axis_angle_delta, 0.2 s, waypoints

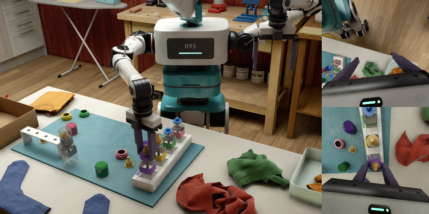R 631 -135 139, 0 0 -100, 58 82 0, 49. L 287 333 331, 0 0 -100, 0 100 0, 128. Base. Camera 1699 81 916, -87 -13 -48, -12 99 -5

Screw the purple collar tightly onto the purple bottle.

right position: 0.0 0.0 -0.4; rotation: 0.00 0.00 -1.00 46.4; gripper: 4.5
left position: 0.0 0.0 0.0
base: 0.0 0.0 0.0
